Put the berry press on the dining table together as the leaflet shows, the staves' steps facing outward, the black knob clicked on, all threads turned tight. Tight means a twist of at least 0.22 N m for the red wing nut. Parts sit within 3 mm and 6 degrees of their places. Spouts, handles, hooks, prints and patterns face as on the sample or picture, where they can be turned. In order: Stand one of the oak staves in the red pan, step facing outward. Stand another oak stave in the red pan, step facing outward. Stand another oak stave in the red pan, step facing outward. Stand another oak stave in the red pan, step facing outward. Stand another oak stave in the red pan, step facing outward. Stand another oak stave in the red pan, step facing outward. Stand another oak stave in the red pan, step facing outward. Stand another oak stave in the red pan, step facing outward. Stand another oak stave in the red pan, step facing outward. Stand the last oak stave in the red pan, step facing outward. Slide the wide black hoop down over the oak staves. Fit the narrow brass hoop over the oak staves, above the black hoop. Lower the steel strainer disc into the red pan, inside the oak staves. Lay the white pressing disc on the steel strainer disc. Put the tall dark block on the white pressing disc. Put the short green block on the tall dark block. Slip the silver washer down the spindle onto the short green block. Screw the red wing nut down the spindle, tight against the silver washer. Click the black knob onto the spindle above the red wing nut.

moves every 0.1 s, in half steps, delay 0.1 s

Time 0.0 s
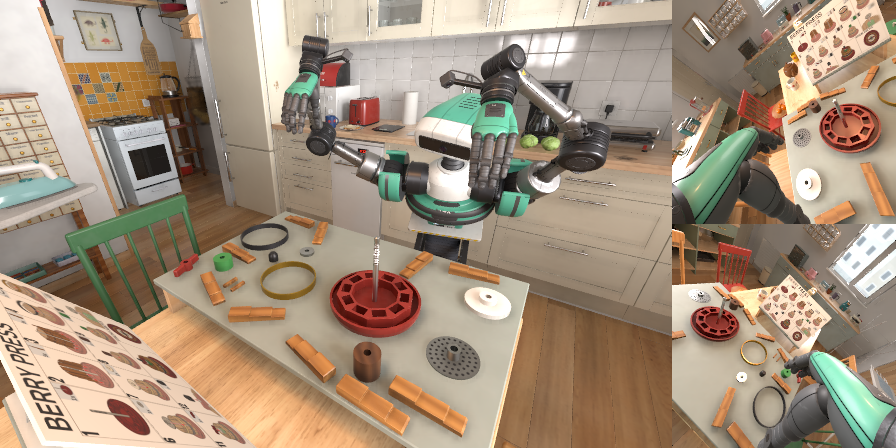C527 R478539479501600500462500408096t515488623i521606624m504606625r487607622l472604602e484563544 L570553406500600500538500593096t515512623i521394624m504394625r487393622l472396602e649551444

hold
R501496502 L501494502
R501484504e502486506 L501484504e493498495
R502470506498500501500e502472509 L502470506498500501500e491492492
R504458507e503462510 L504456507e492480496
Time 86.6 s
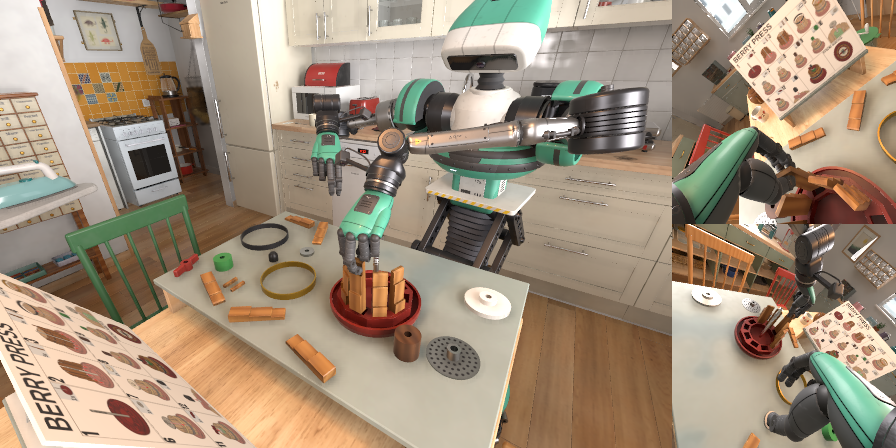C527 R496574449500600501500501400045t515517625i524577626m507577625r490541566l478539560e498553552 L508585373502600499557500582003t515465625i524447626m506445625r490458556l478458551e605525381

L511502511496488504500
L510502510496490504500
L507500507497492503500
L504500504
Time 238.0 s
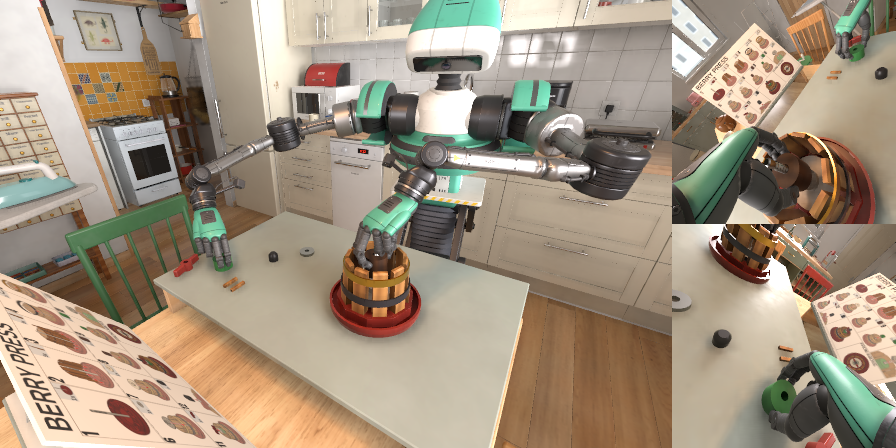C527 R420615430499600500543500410038t515521624i524573625m505574625r490540562l479540556e455552516 L519592388501600499587500550039t515478624i524424625m506425625r490457556l478458551e625549395

Rt501510499i499494499m500494499l500500498 L500506500
Rt501507499i499496499m500496499r500501497l500500498
Rt501506499i499497499m500497499l500501498
Rt501504499i499498499m500498499
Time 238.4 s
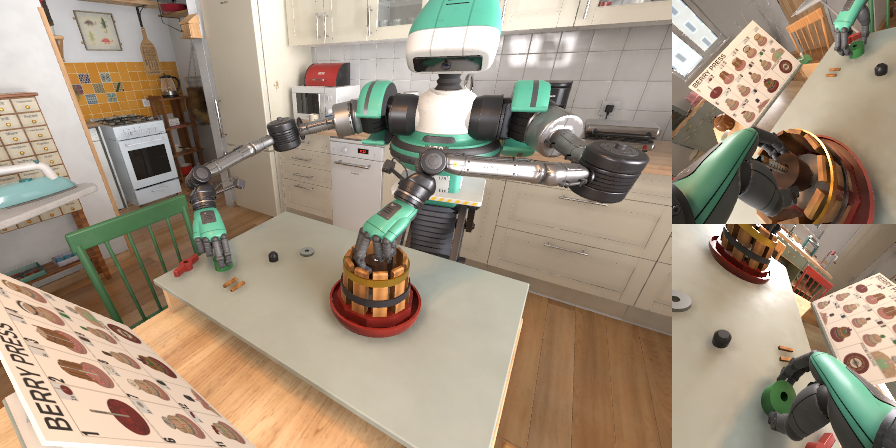C527 R420615430499600500543500410039t515519624i524573625m506574625r490541559l479540553e455552516 L519594388500600499587500550039t515478624i524424625m506425625r490457556l478458551e625550395

Rt501503500i500499500m500498500r500501500l500501500 Lt501492499i499505500m501502500
R502492499t500502500r500501502l500500502 Lt500497500i500502500m500501500
R505480497t500506499i500497500 Lt500501500i500499500m500499500
R516464488m500497499 Lt500501500i500499500
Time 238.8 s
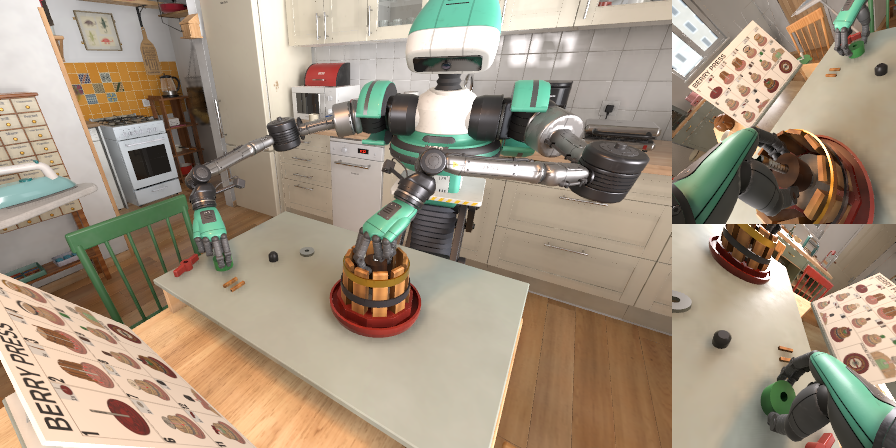C527 R420614430499600500543500410041t515518625i524573626m506574626r490542559l478541554e455552516 L519594388500600499587500550040t515479624i524423626m506424625r490457556l478458551e625550395

R529452477500498500500t500504499i499498499m500498499 Lt500502500i500498500m500498500
R550442461500496500500t500503500i499499500 L503490501t500502500i500497500m500497500
R566436448499494498500r500499501l501499501 L502480499t500507500i500495500m500495500r500501501l500501501
R581434437499492498500t501507499i500497500m500497499 L502464499i500497500r500501504l500500503
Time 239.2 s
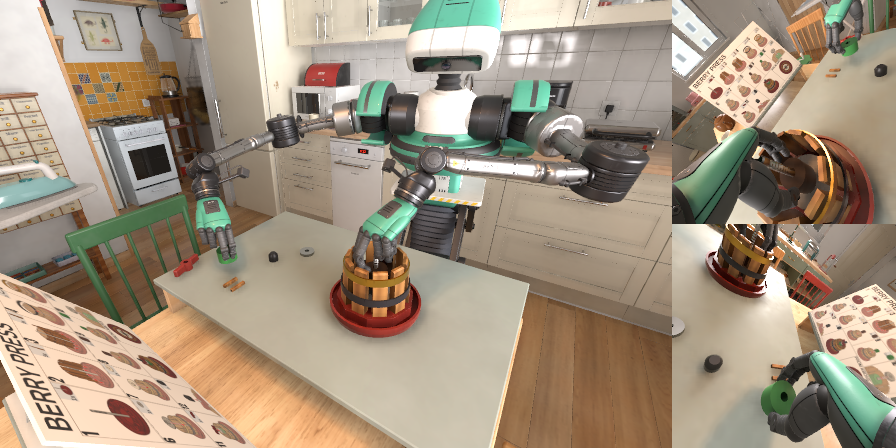C527 R428605424499600500545500410041t515518624i524573625m506574625r490542560l478541554e455550516 L519593388500600499587500550045t515481624i524421626m506422625r490457556l478458551e626550395

R585436433500492500500t501509498i500496499m500496499r500500499l500500499 L500450500i500499500m500498500l501502505
R590436428500492500500t500507499r499501498e500486458 L498438505r500501507l500501503
R591438430500492500500t500505500 L495436509500502500500r500501505l501502504
R593438434500492500500i499497500 L485454520500508500500r500501505l501501504e484474499
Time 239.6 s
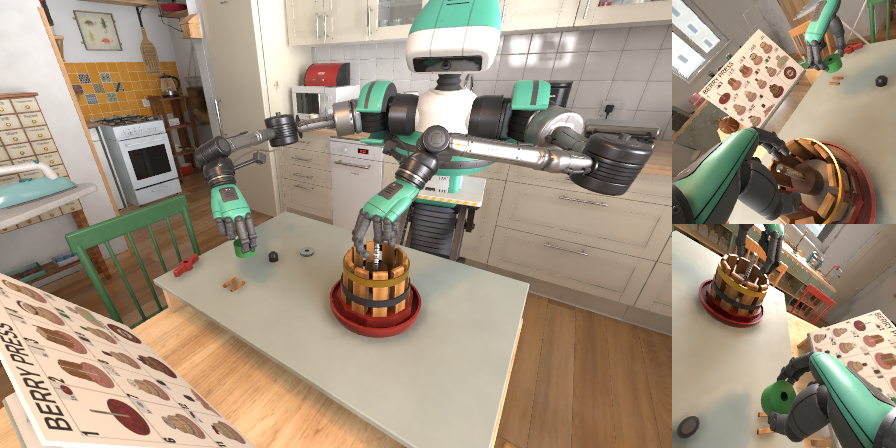C527 R445591410500600500549500413040t515519624i524573625m506574625r490542559l478540554e455548510 L519582388500600499587500550053t515487624i524419626m506419625r490459562l478460556e625546395

R595442439499492498500t500508499 L471476536500512500500r500500502l501501503
R599446446499492498500t500506499m500497500 L457508558500518500500r500500502
R606454456500492500500t500505499i500498500m500498500 L445534575500522500500l500500501
R611458467498492501500t500504500r500500501l501500501 L436550584500524500500
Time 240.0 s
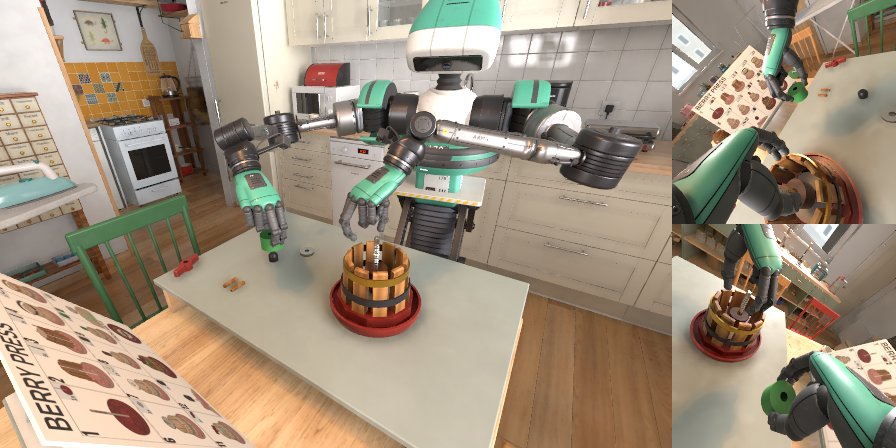C527 R465580397500600500554500416040t515518624i524573626m506574625r490542559l478541554e456546499 L512580397500600499591500541053t515487624i524419626m506419625r490460566l479461559e619543395

R617462475498492501500t500503500r500499502 L433554587502526499500
R622468482499494498500i500498500r500499503l501499502e510486464 L431554588501526502500e433522521
R624470485499492498500t500503499 L434556589501526502500
R622470486500492500500m500498499r500500502l500499502 L434556589501528502500
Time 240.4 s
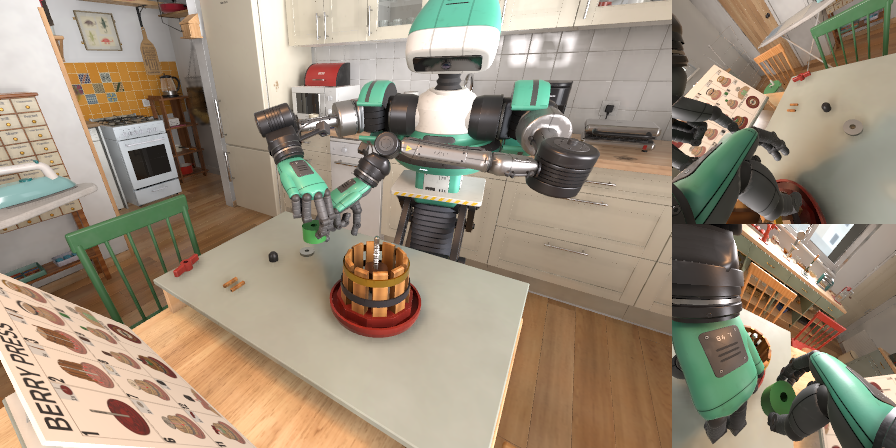C527 R489573392500600500558500419041t515518625i524573626m506574626r490541561l479540555e458544491 L498591415501600500597500524053t515487624i524419626m506419625r490460566l479461560e606548398

R619474485500492500500i499499499 L434556589500528500500
R603482489499494498500t501502500r500500502 L433558587500526500500
R581488493499496498500m500499500l500500501 L436556584501524502500
R549496496t501507500i500498500m500498500 L446552572501522502500e444520545
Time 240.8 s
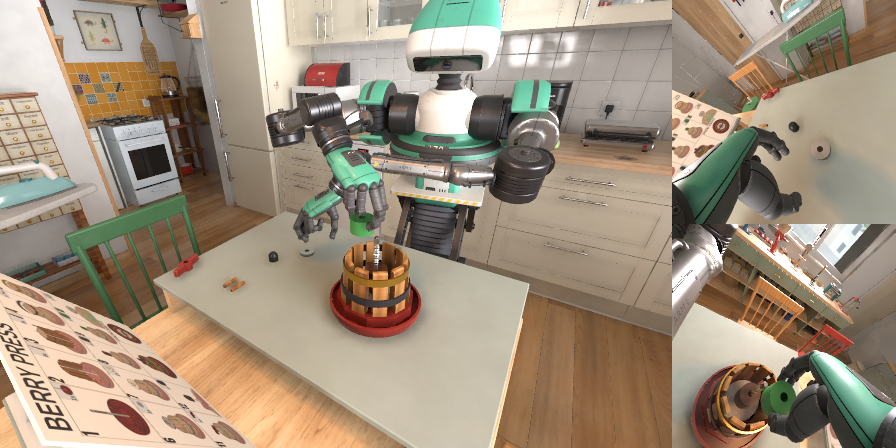C527 R512569389500600500562500422041t515517624i524573625m506574625r490541563l478539557e462542481 L485603433501600500600499505053t515487624i524419626m506419625r490460566l479461560e591554406

R528500498500498500500t500512498i500496499m500496499r500500498l501501499 L456546556501518502500e456516539
R511502499t500513498i500495500m500495499r500500497l501501498 L472534535499510503500
R504502500t500509499 L486524518499504503500
R502500499t500506499i499496500m500496499r500500497l500500498 L494510507500502500500
